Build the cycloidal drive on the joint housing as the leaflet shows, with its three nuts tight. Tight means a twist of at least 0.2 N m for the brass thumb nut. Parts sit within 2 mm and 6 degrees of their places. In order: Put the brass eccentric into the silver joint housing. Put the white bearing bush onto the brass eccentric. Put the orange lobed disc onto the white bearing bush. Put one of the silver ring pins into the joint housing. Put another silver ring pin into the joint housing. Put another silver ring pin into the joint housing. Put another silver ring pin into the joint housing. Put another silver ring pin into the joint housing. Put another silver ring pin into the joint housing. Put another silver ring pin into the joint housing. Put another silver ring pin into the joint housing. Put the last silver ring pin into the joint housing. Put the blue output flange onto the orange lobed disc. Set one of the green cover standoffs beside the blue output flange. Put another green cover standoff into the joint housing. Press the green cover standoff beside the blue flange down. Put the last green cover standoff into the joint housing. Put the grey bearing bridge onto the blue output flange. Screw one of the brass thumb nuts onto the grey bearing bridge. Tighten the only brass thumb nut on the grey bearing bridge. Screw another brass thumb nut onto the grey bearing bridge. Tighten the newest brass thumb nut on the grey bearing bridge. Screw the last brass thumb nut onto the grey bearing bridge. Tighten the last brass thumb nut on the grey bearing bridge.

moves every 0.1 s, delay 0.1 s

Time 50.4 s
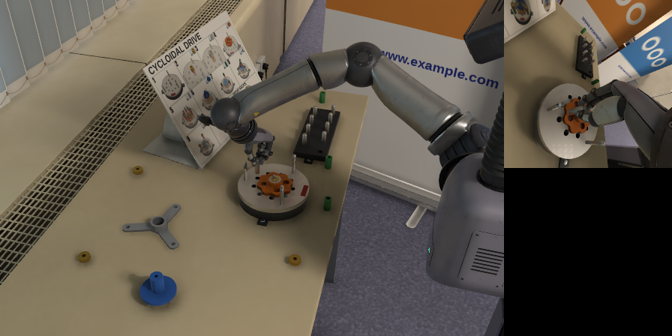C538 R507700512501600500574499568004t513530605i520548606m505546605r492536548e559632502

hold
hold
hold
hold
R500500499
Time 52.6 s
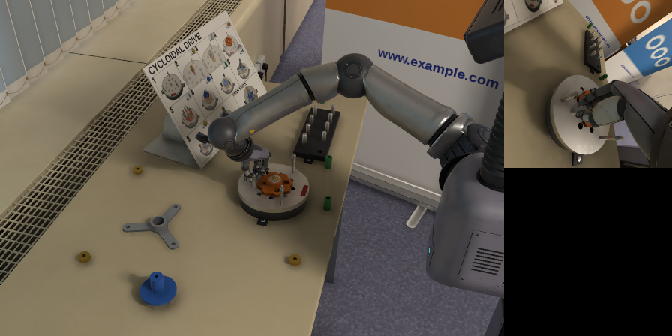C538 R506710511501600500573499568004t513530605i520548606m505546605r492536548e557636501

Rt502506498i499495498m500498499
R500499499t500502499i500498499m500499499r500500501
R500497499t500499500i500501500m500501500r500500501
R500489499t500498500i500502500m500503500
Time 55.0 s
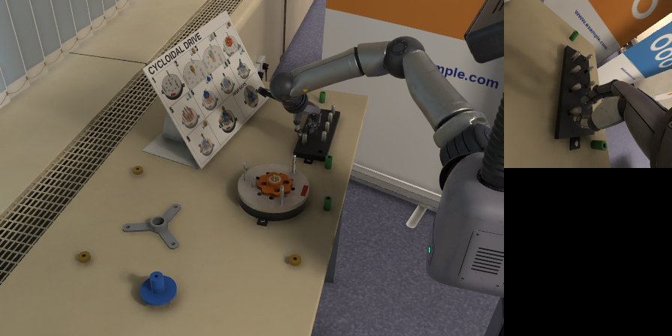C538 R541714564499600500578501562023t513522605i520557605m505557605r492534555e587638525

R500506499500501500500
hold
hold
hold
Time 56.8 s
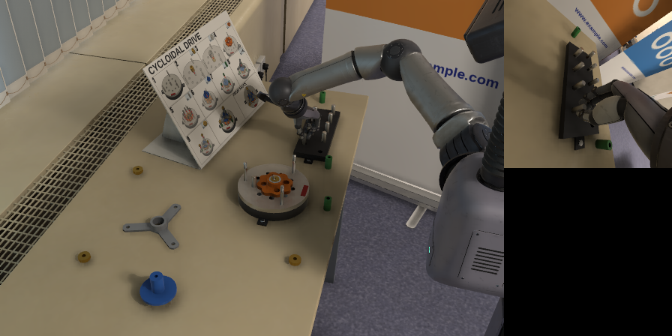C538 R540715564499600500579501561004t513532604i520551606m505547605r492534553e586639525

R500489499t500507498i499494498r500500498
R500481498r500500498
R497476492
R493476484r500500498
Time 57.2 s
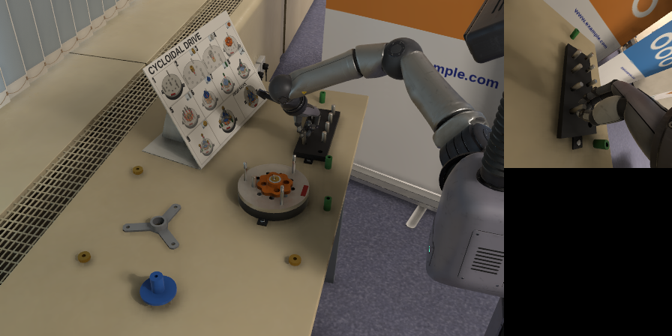C538 R540711564499600500579501561004t513532605i520550605m506547605r492534551e587637524

R486478471
R480481460
R475482451500499499500t501508497r500501498
R472483445
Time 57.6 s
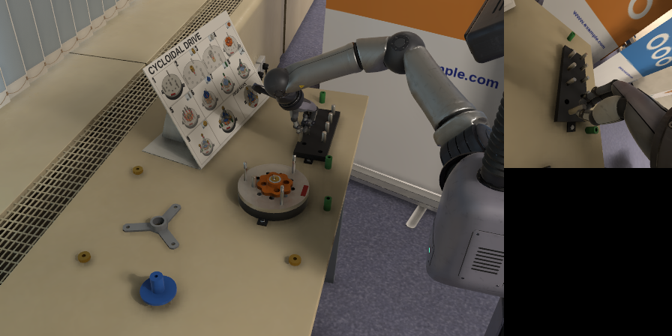C538 R535704553499600500579501562004t513532605i520550605m506547605r492534549e584632521

R471483442
R471484442
R471484442r500501500
R470486442
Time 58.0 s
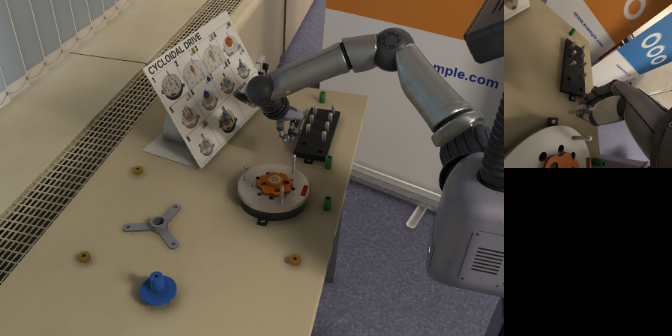C538 R524698533500600500578500562004t513532604i520551605m506547605r492535548e575628514

R470490442
R472495444
R476503452
R481511461
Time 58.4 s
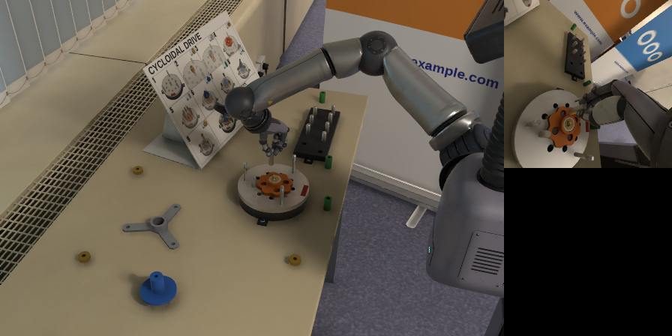C538 R514695513500600500578500562004t513532604i520551605m506547605r492536548e564628505

R487518474
R493519485
R498514493
R500506497
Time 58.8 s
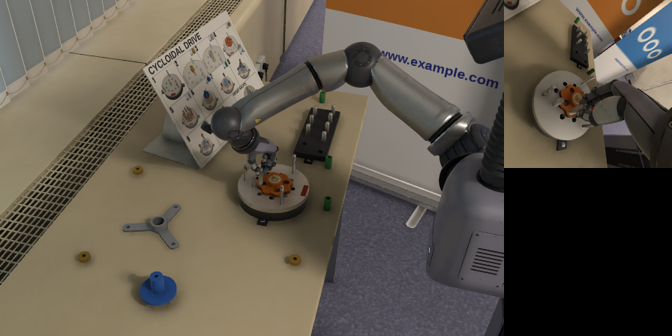C538 R509701504500600500578500562004t513532604i520551605m506547605r492536548e559631501

Ri499494498m500498500
hold
hold
R500501498
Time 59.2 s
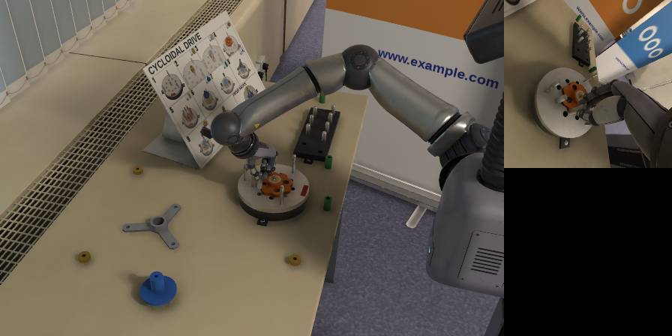C538 R509702504500600500578500562004t513532604i520550605m506547605r492536548e559631501

R500503498
R500505498
R501506498
R501507499
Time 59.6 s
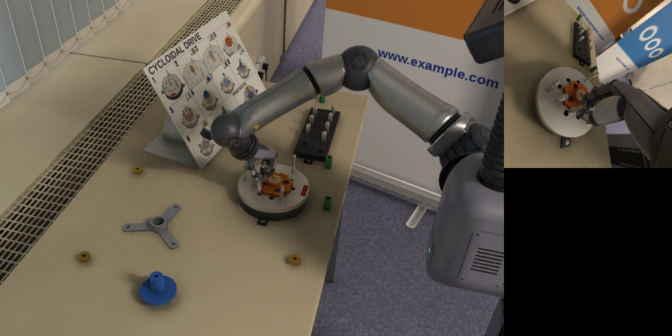C538 R509704504500600500578500562004t513532604i520550605m506547605r492536548e558632501

R501507499
R501506499
R501505499
R501504499
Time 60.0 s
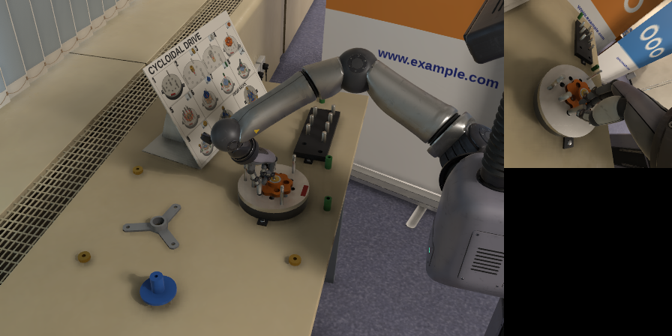C538 R509707504500600500578500562004t513532604i520550605m506547605r492536548e558633501

R501503499
hold
hold
hold
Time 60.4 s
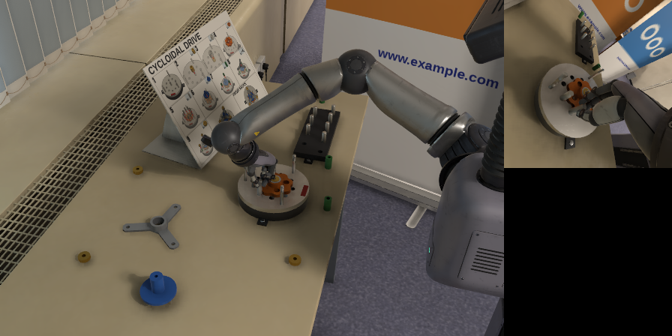C538 R509708504500600500578500562004t513532604i520550605m506547605r492536548e558634501

R500501499
R500503499
R500505499
R501505499
hold
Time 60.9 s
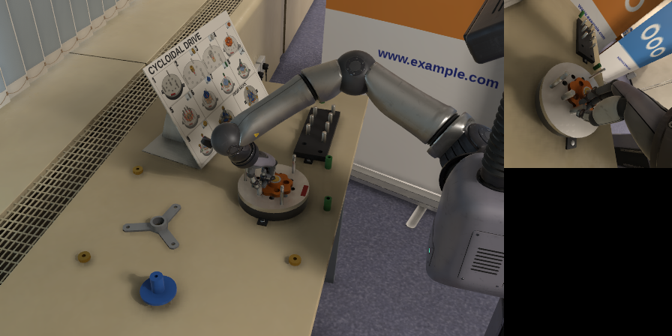C538 R509709504500600500578500562004t513532604i520550605m506547605r492536548e557635501

Rt501505499i499495499
Rt500502500i500499500m500499500
R500497499t500499500i500501500m500501500
R500489499t500498500i500503500m500503500
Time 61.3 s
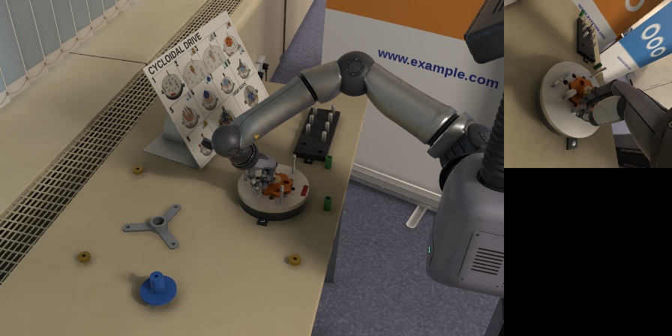C538 R509710504500600500578500562005t513531605i520551606m506546606r492536548e557635501

R500480499t500497500i500504500m500504500
R501469499t500496500i500504500m500505500
R501464498m500505500r500499503
R501466498t500493500i500504500m500507500r500498505
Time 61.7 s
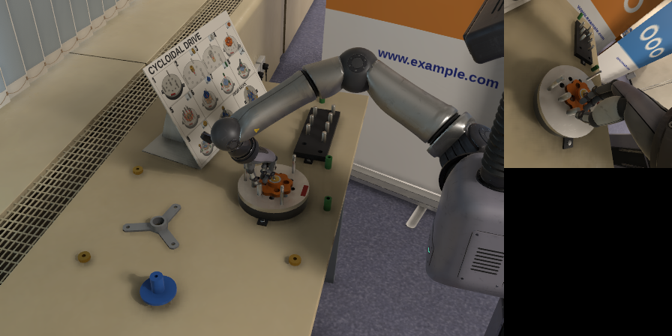C538 R509702504500600500578500562013t512528605i520555606m506551605r492536548e559630501

R501473498i500502500r500498505
R500483499r500499505
hold
hold
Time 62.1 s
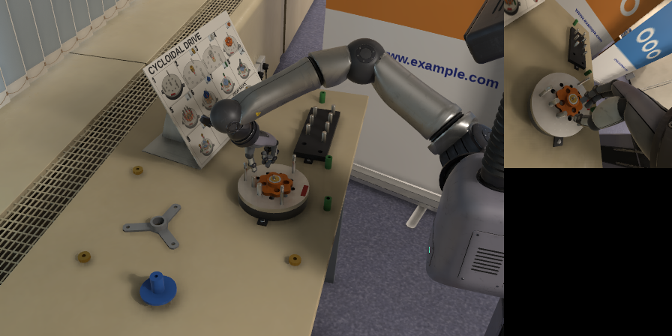C538 R509694504500600500578500562023t512522605i520557606m506557606r492533554e561627501

hold
hold
B498497500
B494487500
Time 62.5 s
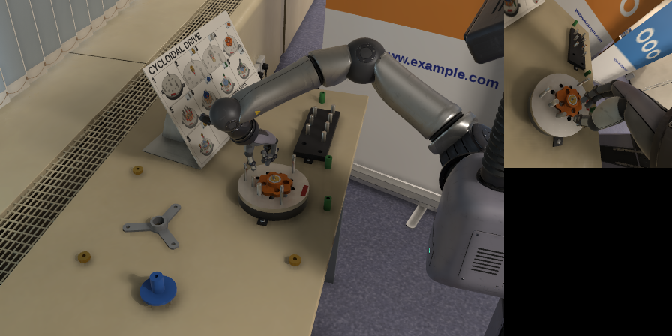C538 R509694504500600500578500562023t512522605i520557606m506557606r492534555e561627501

B487473501
R504499503500500501500 B481460501
B477452502
R503499502 B476449502
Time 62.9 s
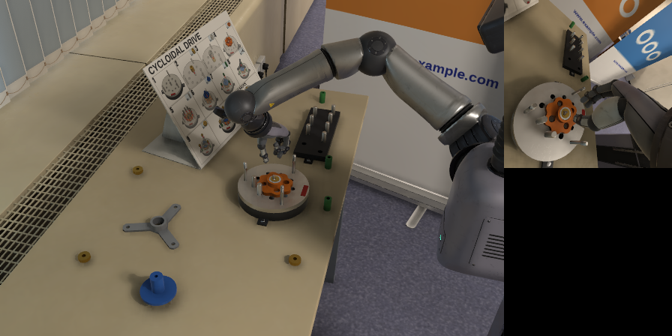C538 R521694517500600500578500562023t512522605i520557606m506557606r492534555e573627514

B477451502
B480457501
B484466501
B490479501
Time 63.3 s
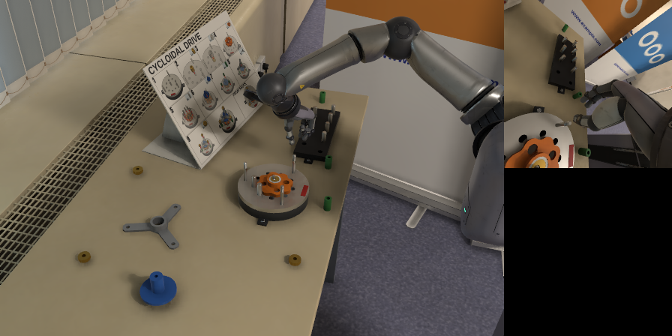C538 R535694532499600500578501563023t512522605i520557606m506557606r492534555e586627529

hold
hold
hold
hold
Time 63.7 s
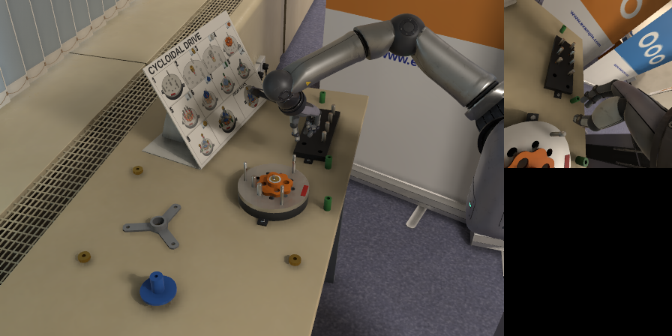C538 R535694532500600500578500563023t512522605i520557606m506557606r492534555e587627530

hold
hold
hold
hold
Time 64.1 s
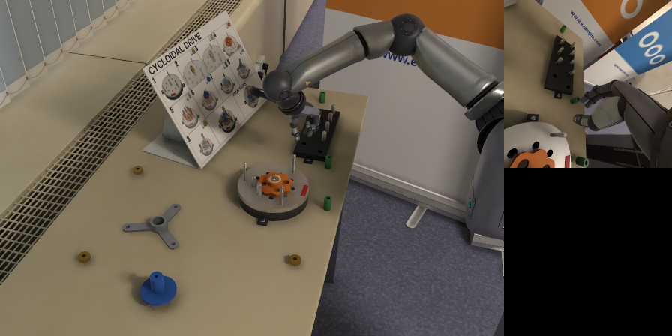C538 R536694533500600500578500563023t512522605i520557606m506557606r492534555e587627531

hold
hold
R506503508500501500500
R511507517
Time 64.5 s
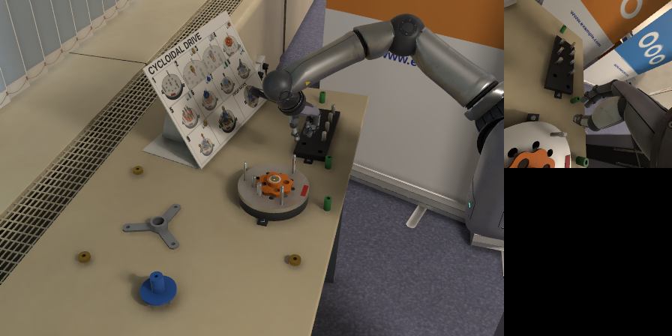C538 R536694534500600500578500563023t512522605i520557606m506557606r492534555e588627531

R518511530500503500500
R523515539500503500500
R528518547500504500500
R530520551500504500500
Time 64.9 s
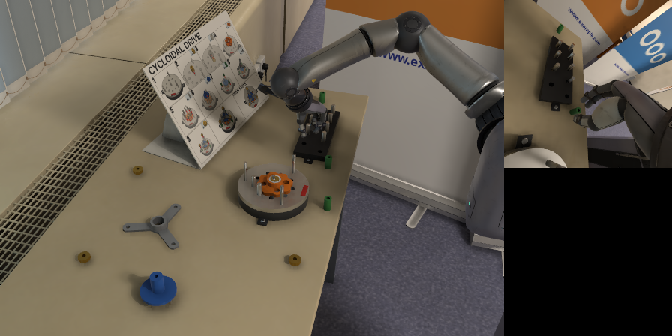C538 R543699547500600500580500560023t512522605i520557606m506557606r492534555e594629539

R529520549500505500500
R526520544501504500500
R520521533501503500500
R515522523
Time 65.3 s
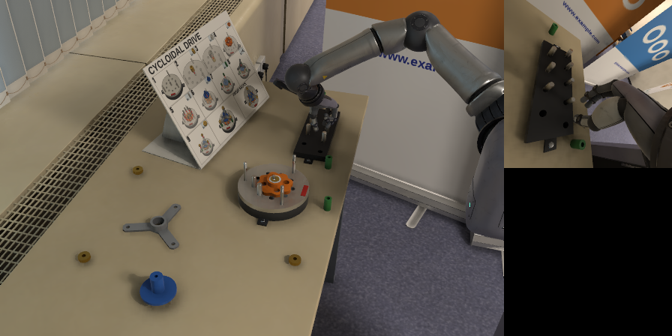C538 R553707564500600500583500556023t512522605i520557606m506557606r492534555e601633547

R508523512500501500500
R503522504
R501515500
hold
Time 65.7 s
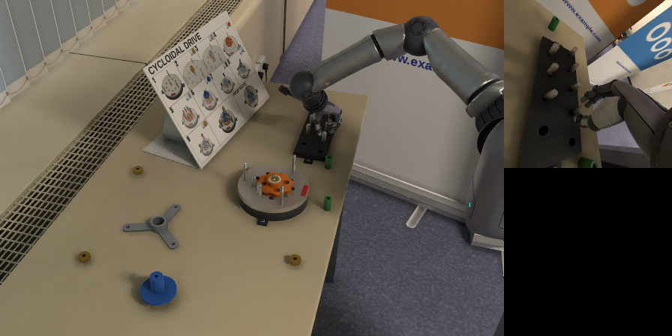C538 R555715567500600500584500555023t512522605i520557606m506557606r492534555e601636548

hold
hold
R500499499
R499499498t500506500i500494500m500495500
Rt500507500m500494500
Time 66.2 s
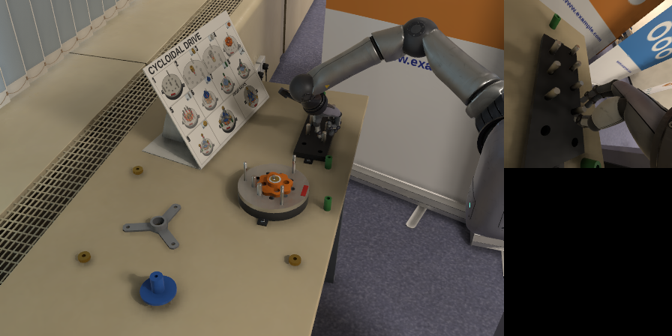C538 R555715567500600500584500555022t512522605i520557606m506556606r492534555e601637548

Ri500493500
Rt500506500i500493500m500494500
Rt500506500i500493500m500494500
Rt500506500i500493500m500494500
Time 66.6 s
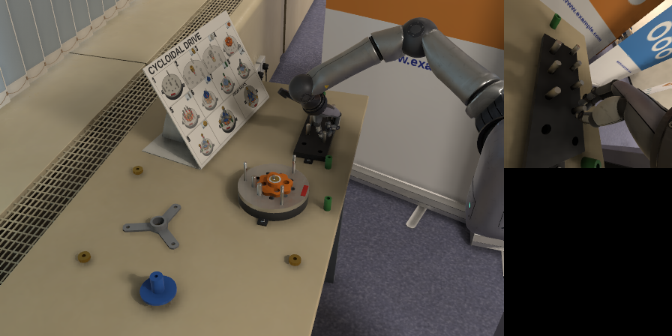C538 R554715567500600500584500555007t512529605i521549606m506549606r492534555e601637548

Rt500501499i499498499
Rt501507498i499496498m499497498
R500497499t501511496i498495497m499496497r500500498
R500488499
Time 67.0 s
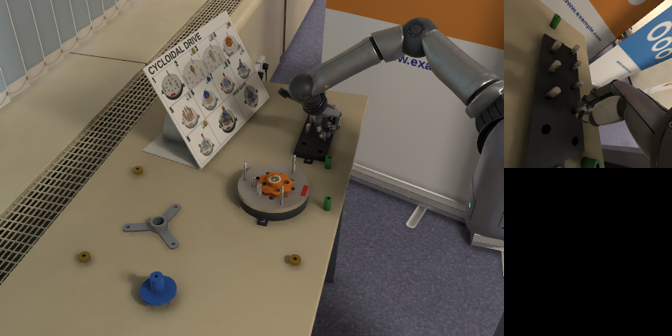C538 R554715567500600500584500555005t512530605i520547606m505547606r492534555e601637548

R500477498501500500500r500500497
R498465494501499500500
R495457488500497500500r500500498
R487455477500492500500
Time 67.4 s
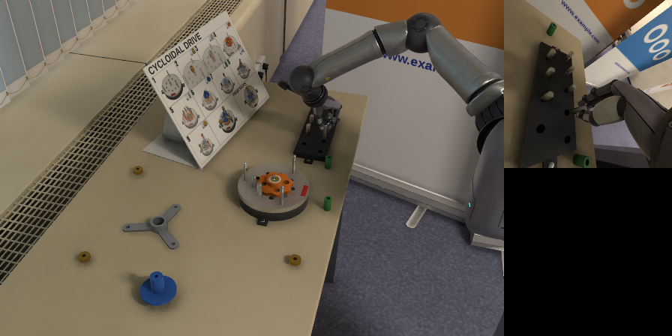C538 R553705565500600500583500556004t512531605i520547606m505548605r492534552e603632547

R481458465500488500500r500500498
R475466454500485500500
R471473448500483499500
R469481444500482499500t501509497i499494498r500501498
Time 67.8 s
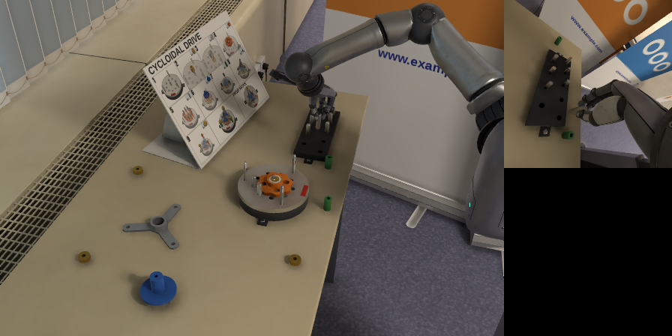C538 R545692551500600500572500569004t512531605i520547606m505548605r492534550e599625541

R468487443500481500500
R468492442500481500500
R468495442500480500500
R468498441500480500500r500501499
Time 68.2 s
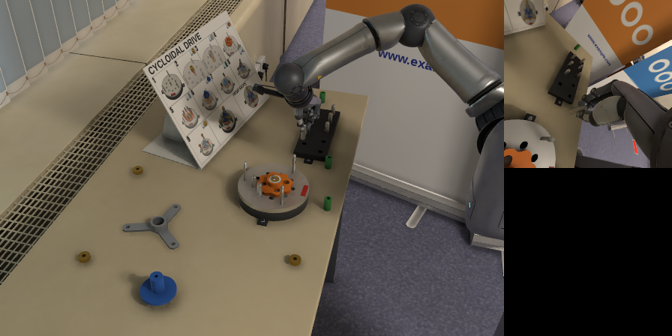C538 R534688531500600501554499584004t512531605i521547606m505547605r492535548e590623530

R468502441500481501500
R469508442499481501500
R470514446499482500500
R475521455500485500500
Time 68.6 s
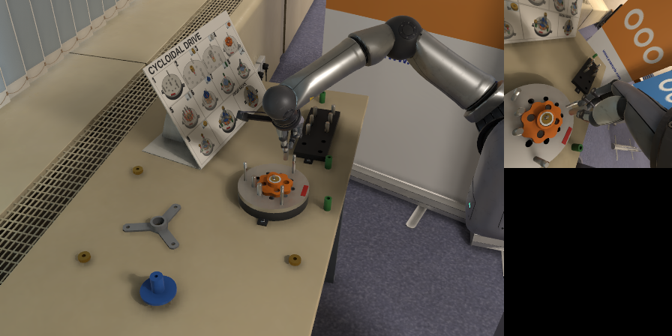C538 R522691510500600500532500595003t512531604i521547606m505547605r492536548e580625517

R481527465500488500500
R489528477500492501500
R495524488
R499515495
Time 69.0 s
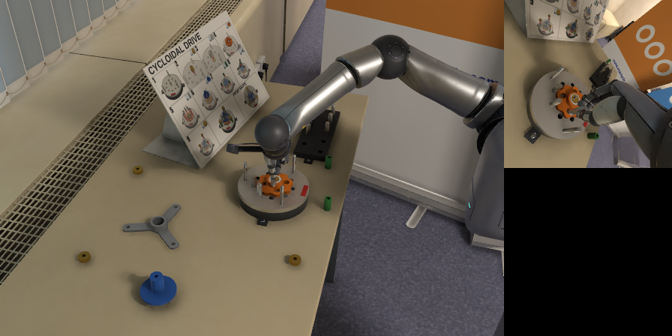C538 R517701501500600500521500598003t512531604i521547606m505547605r492536548e575631510

hold
hold
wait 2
R500501499
R500503499
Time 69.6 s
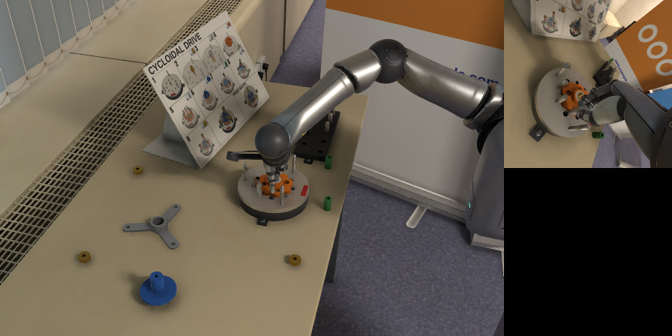C538 R517702500500600500521500598003t512531604i521547606m505547605r492536548e574632510

R500506499
R501507500
R501508500
R501507500
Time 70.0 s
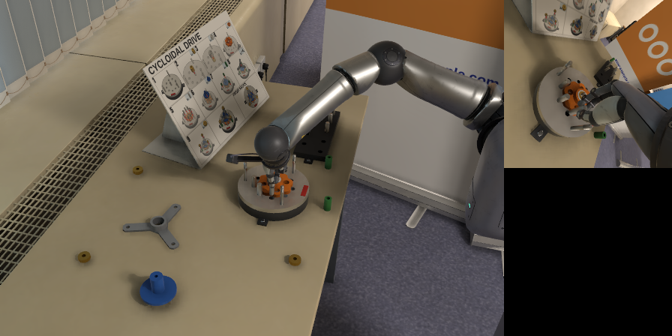C538 R516705500500600500521500598003t512531604i521547606m505547605r492536548e574634509

R501506499
R501505499
R501504499
R501503499
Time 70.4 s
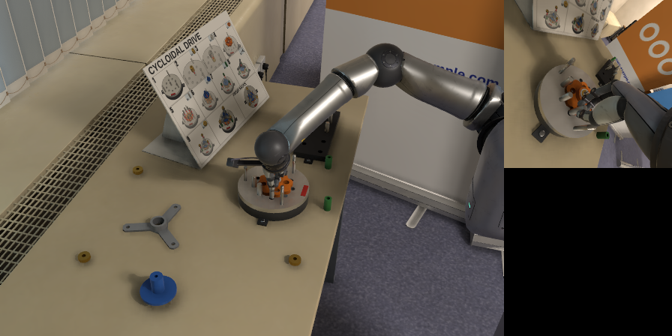C538 R517707501500600500521500598003t512531604i521547606m505547605r492536548e573635509

hold
hold
hold
R501501500
R501503500t503508498i498493498
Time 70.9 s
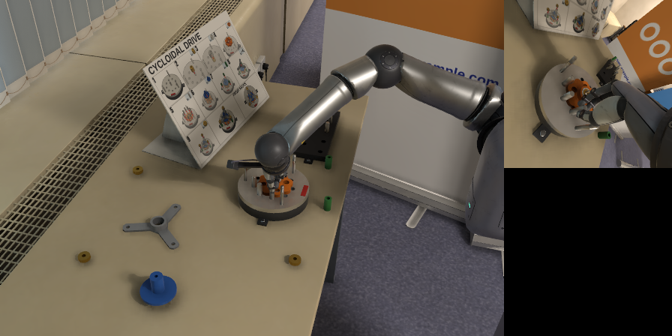C538 R517708500500600500521500598003t512531604i521547606m505547605r492536548e573635509

R501505500
R501505499
hold
R501501499t501507498i498495498m500498499
